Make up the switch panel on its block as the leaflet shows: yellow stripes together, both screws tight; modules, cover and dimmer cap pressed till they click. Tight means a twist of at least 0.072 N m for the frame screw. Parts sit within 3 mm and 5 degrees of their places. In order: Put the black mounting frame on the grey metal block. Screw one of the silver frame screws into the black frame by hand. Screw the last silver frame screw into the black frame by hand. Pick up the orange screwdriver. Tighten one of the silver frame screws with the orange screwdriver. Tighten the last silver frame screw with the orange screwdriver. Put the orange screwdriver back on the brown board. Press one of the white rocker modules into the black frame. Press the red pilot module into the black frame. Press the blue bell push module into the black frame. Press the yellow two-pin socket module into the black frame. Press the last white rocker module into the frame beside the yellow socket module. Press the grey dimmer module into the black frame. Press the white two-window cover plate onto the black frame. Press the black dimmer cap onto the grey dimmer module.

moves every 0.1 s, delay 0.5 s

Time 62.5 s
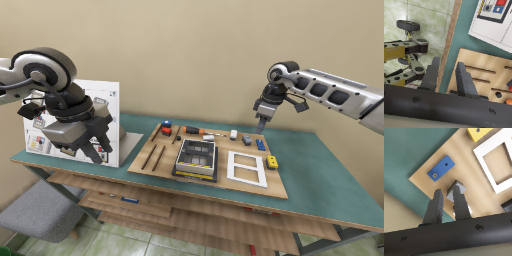C538 R572583349500600500447500415017e600535283 L442569307499600500518500598028e381527272

R499500500500500500500
hold
hold
R499507501
R499514501
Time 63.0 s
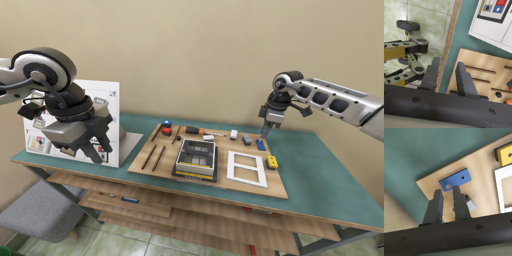C538 R576589350500600500460500409017e600536283 L442569307499600500518500598028e381527272

R499516500
R500514500
R500509500
R500505500
hold
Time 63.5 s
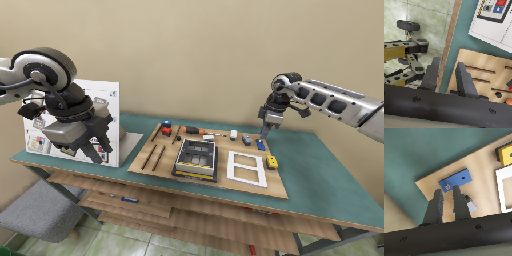C538 R575592351500600500460500409017e600538283 L442569307499600500518500598028e381527272

R500501500
R500500500500500500482
hold
hold
hold
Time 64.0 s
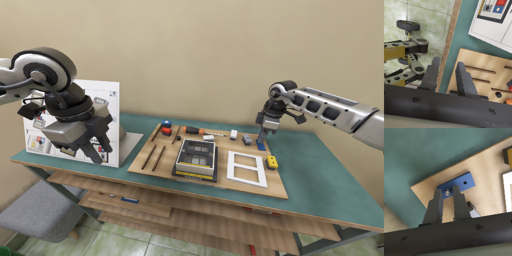C538 R575596350500600500460500409017e600540283 L442569307499600500518500598028e381527272

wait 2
R500489500
R499477499500498500500
R491469496500486500500
R483468492500472500500
R475475489500464500500
R471484486499462500500
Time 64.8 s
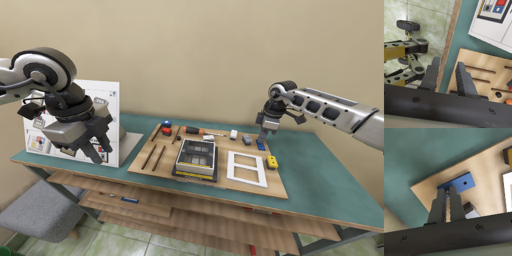C538 R575596350500600500460500409008e600539283 L442569307499600500518500598028e381527272

R470490486499461500500
R471493487500461500500
R472496487500462500500
R472497487500462500500
R472498487500461500500
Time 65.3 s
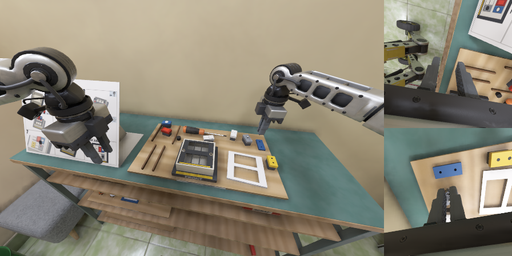C538 R567581347500600501501501400008e600533283 L442569307499600500518500598028e381527272

R473498487499461500500
R473498487499462500500
R473497488500462500500
R472497487500461501500
R471498486500461501500
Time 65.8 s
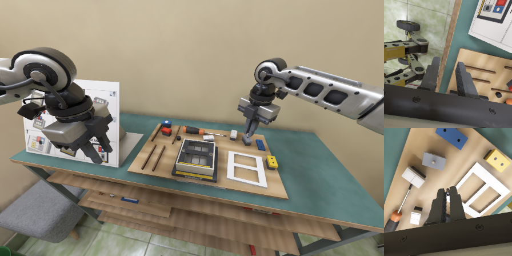C538 R551578339500600501568500427008e597532285 L442569307499600500518500598028e381527272

R469500486500462500500
R468501486500463500500
R469503485500466500500
R472506486500471500500
R481511491500480500500
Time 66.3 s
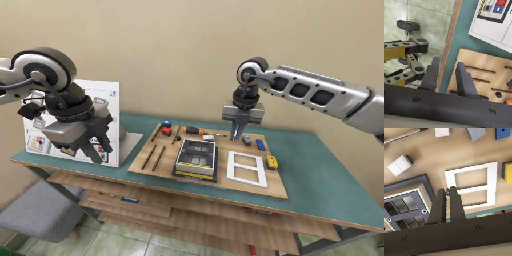C538 R536577332500600500600500492008e592532288 L442569307499600500518500598028e381527272

R491513496500489500500
R497509499500495500500
hold
R500500500
hold
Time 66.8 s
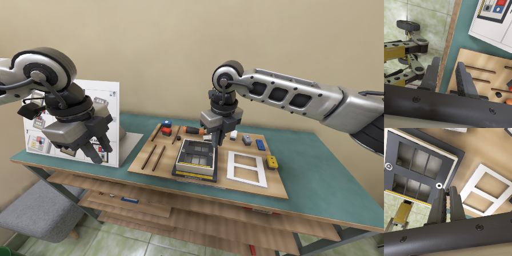C538 R520579325500600500586500551008e583533292 L442569307499600500518500598028e381527272

hold
R500500500
R500501500
R500503500
R499504499
R499505499
R500506500
R500506500
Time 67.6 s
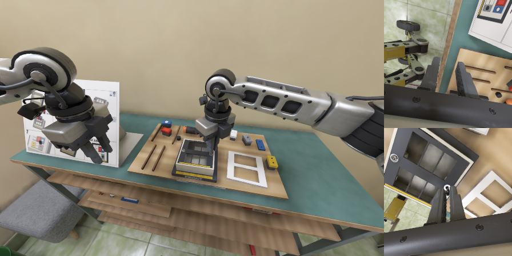C538 R519582324500600500582500557008e583535292 L442569307499600500518500598028e381527272

R500506500
R500505500
R500503500
R500501500
hold
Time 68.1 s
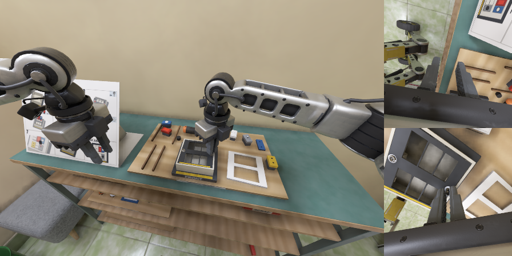C538 R519584324500600500582500557008e583536292 L442569307499600500518500598028e381527272

hold
R500500500500525501500
R500500500500550501500
R500500500499559500500
R500500500499559500500
R500500500500559500500
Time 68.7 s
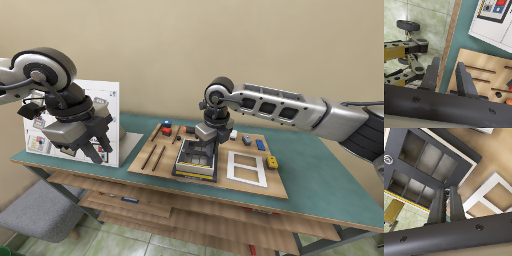C538 R519586324500600500582500557008e583537292 L442569307499600500518500598028e381527272

R500500500500560500500
R500500500500560500500
R500500500500560500500
R500500500500560500500e500499500
R500500500500560500500
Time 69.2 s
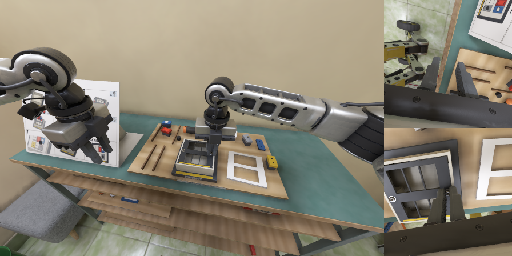C538 R519586324500600500595500469008e583537292 L442569307499600500518500598028e381527272

R500501500500559500500
R500501500500559500500
R500501500500560500500
R500501500500560500500
R500501500500560500500
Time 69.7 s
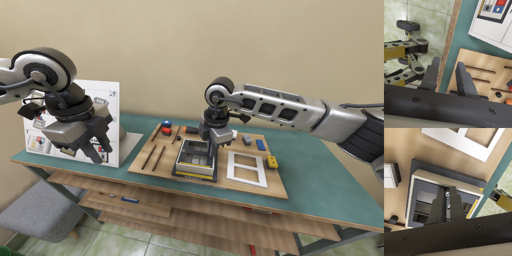C538 R519586324500600500513500401008e583538291 L442570307499600500518500598028e381527272

R500501500500560500500
R500501500500560500500
R500501500500560500500
R500501500500559500500
R500501500500559500500
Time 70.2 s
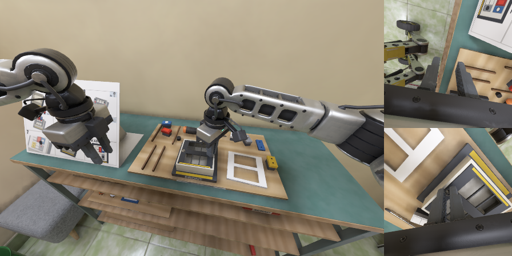C538 R519587324500600500416500445008e583539292 L442570307499600500518500598028e381527272

R500501500500560501500
R500501500500560501500
R500501500500560500500
R499501500499556500500
R499501500500535500500
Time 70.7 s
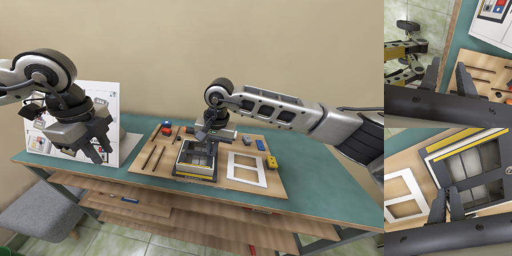C538 R519587324501600500414500551008e583540292 L442570307499600500518500598028e381527272

R499501500500512500500
hold
R500501500500500501500
hold
hold
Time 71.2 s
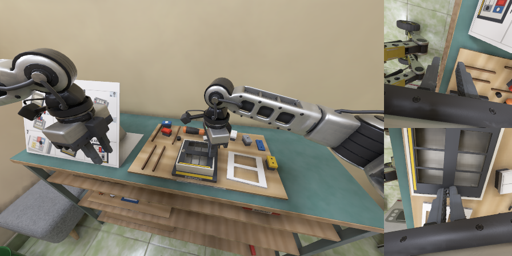C538 R519587324500600500503500600008e582542292 L442570307499600500518500598028e381527272

R499501500500500500514
R499501500500500500507
hold
hold
R501499500500495500500
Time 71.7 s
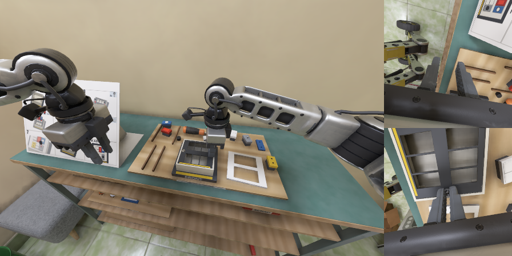C538 R519587324500600500508500600008e583542291 L442570307499600500518500598028e381527272

R501499500500475500500
R500500500500453500500
R500500500500442500500
R500500500500440500500
R500500500500440500500
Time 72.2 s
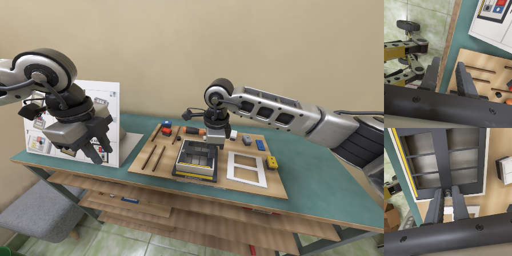C538 R519587324500600500507500600015e583542291 L442570307499600500518500598028e381527272

R500500500500440500500
R500500500500440500500
R500500500501441500500
R500500501501441500500
R500500501500440500500
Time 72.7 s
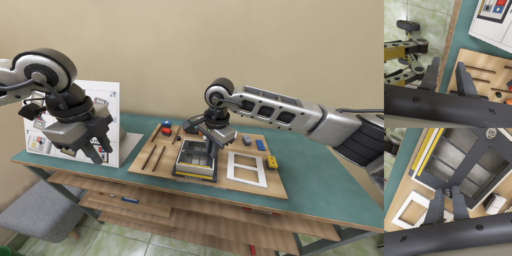C538 R519587324500600500425500566015e583540291 L442570307499600500518500598028e381527272

R500500500500440500500
R499500499500440500500
R500500500500440500500
R500501500500440500500
R500501500500440500500
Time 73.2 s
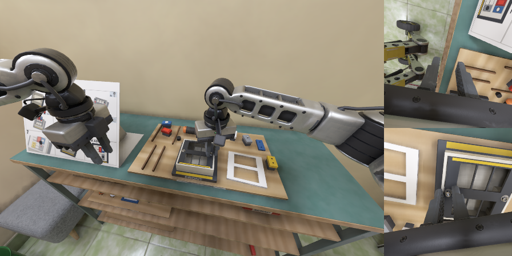C538 R519587324500600501408500461015e583539292 L442570307499600500518500598028e381527272

R500500500500440500500
R500500500500441500500
R500500500500441500500
R500500500500440500500
R500500500500440500500
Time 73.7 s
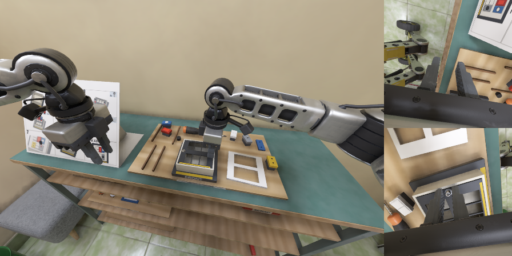C538 R519587324500600500496500400015e583538291 L442570307499600500518500598028e381527272

R500501500500440500500
R500501500500444500485
R500500501500465500500
hold
hold
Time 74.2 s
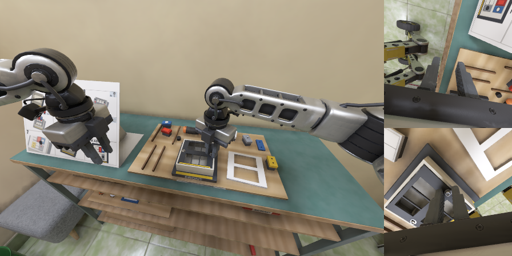C538 R519587324500600500588500453015e583537292 L442570307499600500518500598028e381527272

R500501501501504500500
R500501501501525500500
R500500501500548500500
R500500501500559500500
R500500501500560500500
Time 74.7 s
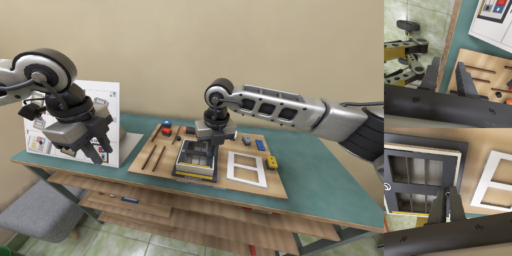C538 R519587324500600499599500516008e583537292 L442570307499600500518500598028e381527272

R500500501500560500500
R500500501500560500500
R500500501501560500500
R500500500501560500500
R501500500500560500500
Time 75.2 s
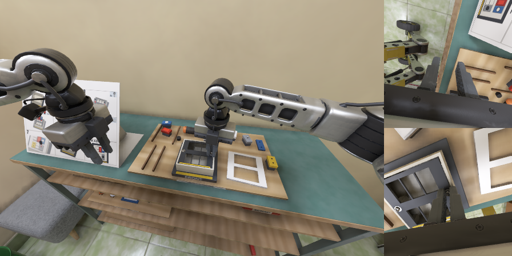C538 R519587324500600500586500449008e583537292 L442570307499600500518500598028e381527272

R500500500500560500500
R500500500500560500500
R500500500500560500500
R500500500500560500500
R500500500500560500500
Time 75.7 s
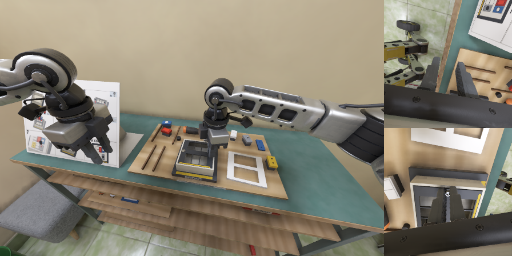C538 R519587324500600500491500400008e583538291 L442570307499600500518500598028e381527272

R500500499500560500500
R500500499500560500500
R500500499500560500500
R500500500500560500500
R500500500500560500500
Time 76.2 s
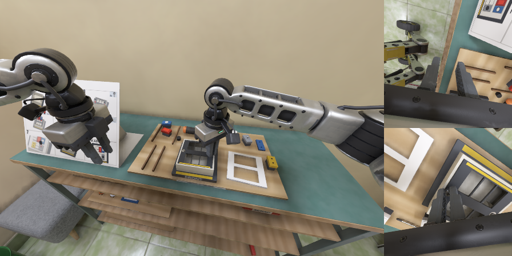C538 R519587324500600500406500466008e583539292 L442570307499600500518500598028e381527272

R500500500500560500500
R499500500500560500500
R499500500500556500500
R499500500500535501500
hold
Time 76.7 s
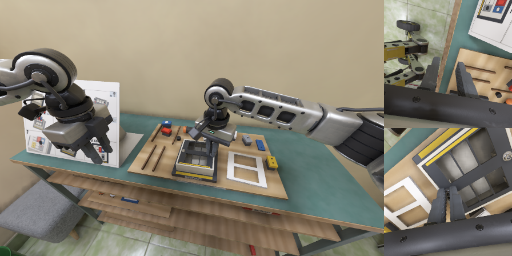C538 R519587324500600500428500570008e583540292 L442570307499600500518500598028e381527272

R500500500500502500500
hold
hold
R499500500500500500514
R499500500500500500507
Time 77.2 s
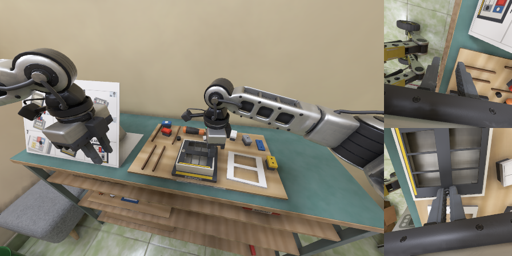C538 R519587324500600500507500600008e583542291 L442570307499600500518500598028e381527272

R500501500500495500500
R501500500500475500500
R501500500500453500500
R500500500500442500500
R500500500500440500500
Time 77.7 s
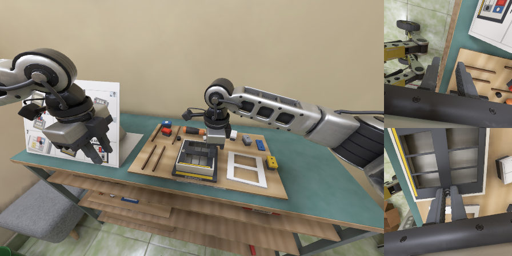C538 R519587324500600500508500600020e582542292 L442570307499600500518500598028e381527272

R500501500500440500500
R500501500500440500500
R500500500500440500500
R500500500500440500500
R500500500500441500500
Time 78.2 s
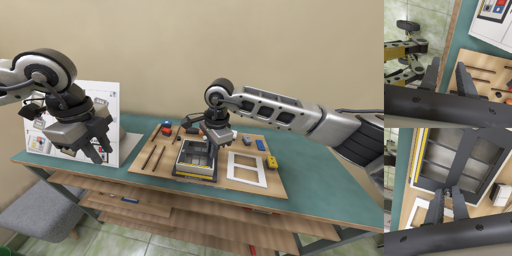C538 R519587324500600500441500581015e583540292 L442570307499600500518500598028e381527272

R500500500500441500500
R500500500500440500500
R500500500500440500500
R500500500500440500500
R500500500500440501500
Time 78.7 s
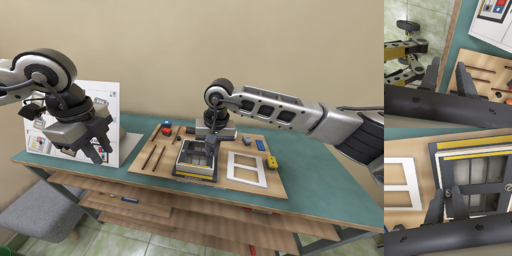C538 R519587324500600500402500482014e583539292 L442570307499600500518500598028e381527272

R500500500500440501500
R500500500500440500500
R500501500500440500500
R500500500500441500500
R500500500501441500500
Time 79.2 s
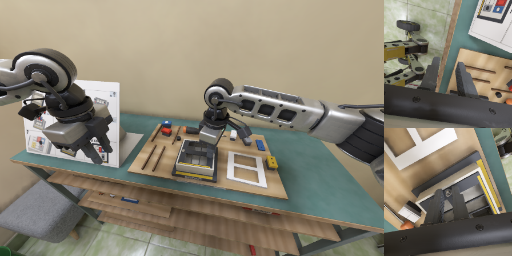C538 R519587324500600500473500404015e583538291 L442570307499600500518500598028e381527272

R500501500500440500500
R500501500500440500500
R500500501500444500485
R500501501500465500500
hold
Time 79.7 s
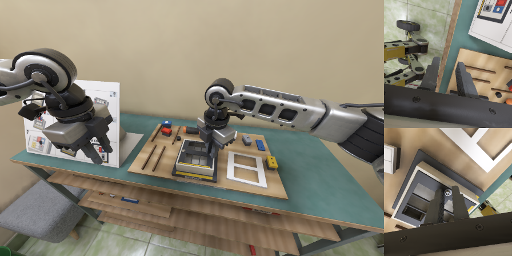C538 R519587324500600500575500434015e583537291 L442570307499600500518500598028e381527272

R500501501500498500500
R500501501500504500500
R500501501500526500500
R500501501500548500500
R500501501500558500500
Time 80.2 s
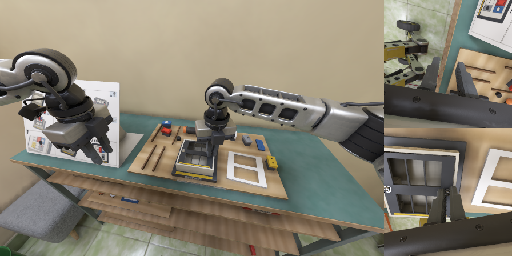C538 R519587324500600500599500515008e583537292 L442570307499600500518500598028e381527272

R500500501500561500500
R500500500500561500500
R500500500500561500500
R500500500500560500500
R500500500500560500500
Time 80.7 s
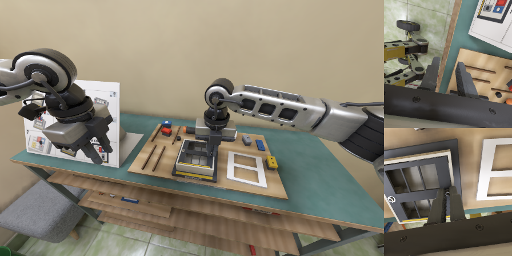C538 R519587324500600500595500470008e583537292 L442570307499600500518500598028e381527272

R500500500500560500500
R500500500500560500500
R500500500500559500500
R500500500500560500500
R500500500500560500500
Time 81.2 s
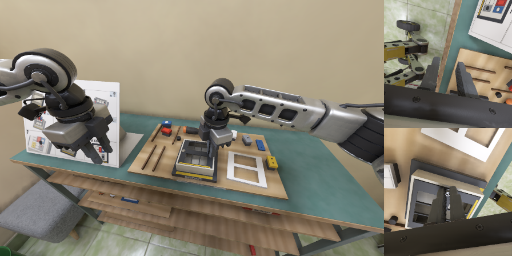C538 R519587324500600500513500401008e583538291 L442570307499600500518500598028e381527272

R500500500500560500500
R500500500500560500500
R500500500500560500500
R500500500500560500500
R500500500500560500500
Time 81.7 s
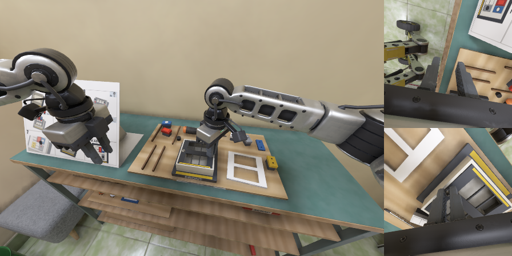C538 R519587324500600500416500445008e583539291 L442570307499600500518500598028e381527272

R500500500500560500500
R500500500500560500500
R500500500500560500500
R500500500500556500500
R500500500500535500500
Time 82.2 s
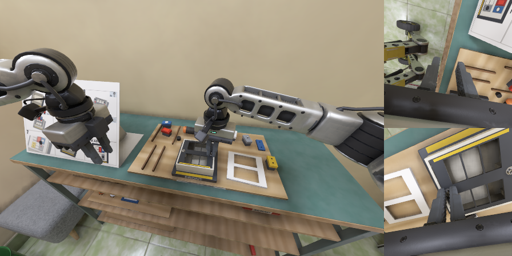C538 R519587324500600500415500552008e583540292 L442570307499600500518500598028e381527272

R500500500500513500500
hold
hold
R500500500500499500515
R500500500500500500507
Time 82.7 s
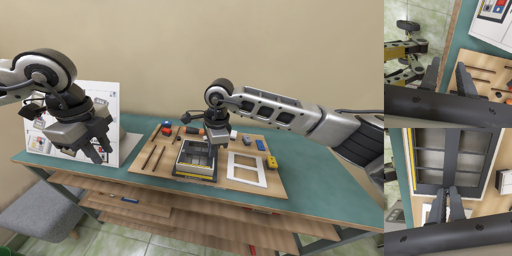C538 R519587324500600500503500600008e583541291 L442570307499600500518500598028e381527272

R500500500500500500500
hold
R500500500500496500500
R500500500500475500500
R500500500500452500500
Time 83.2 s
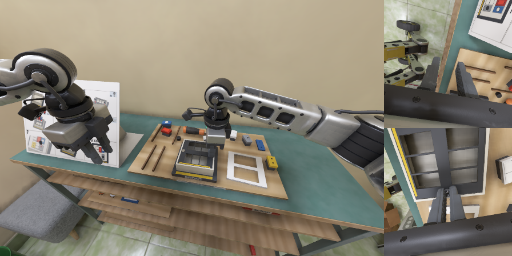C538 R519587324500600500507500600023e583541291 L442570307499600500518500598028e381527272

R500500500500442500500
R500501500500441500500
R500501500500441500500
R500500500500440500500
R500500500500440500500
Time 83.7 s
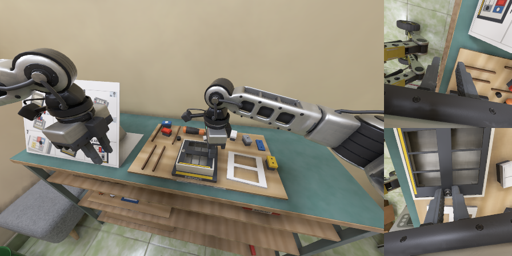C538 R519587324500600500482500598015e583541291 L442570307499600500518500598028e381527272

R500500500500440500500
R500500500500440500500
R500500500500440500500
R500500500500440500500
R500500500500440501500
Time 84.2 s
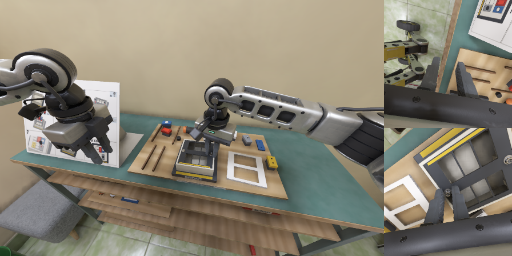C538 R519587324500600500404500527014e583539292 L442570307499600500518500598028e381527272

R500500500500440501500
R500500500501441500500
R500501500501441500500
R500501500500440500500
R500501500500440500500
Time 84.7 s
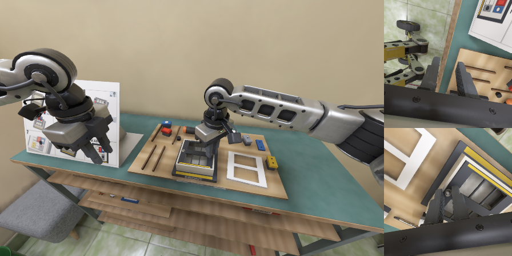C538 R519587324500600500434500425015e583538291 L442570307499600500518500598028e381527272

R500501501500440500500
R501501501500440500500
R500501500500440500500
R500501500500440500500
R500501501501444500485
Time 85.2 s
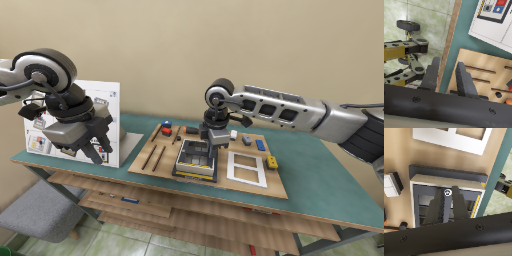C538 R519587324499600500539500408015e583538291 L442570307499600500518500598028e381527272

R500501501501465500500
hold
hold
R500501500500504500500
R500500500500525500500
